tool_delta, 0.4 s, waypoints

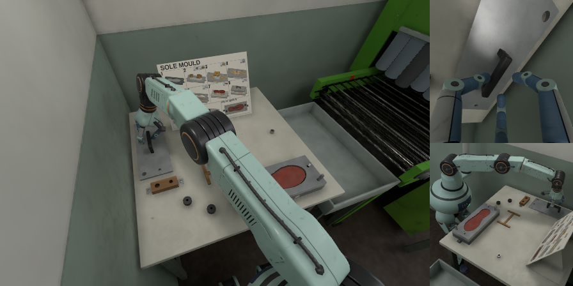R -294 606 548, -30 95 -10, -90 -31 -31, 46, tips 0 -31 146, 27 15 147, -27 15 147. Base. Head -19 50. Camera 1526, 0 76 65, 100 0 0

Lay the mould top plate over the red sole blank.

R499492529500500500499t500499500i500500500m500501500 B500500500
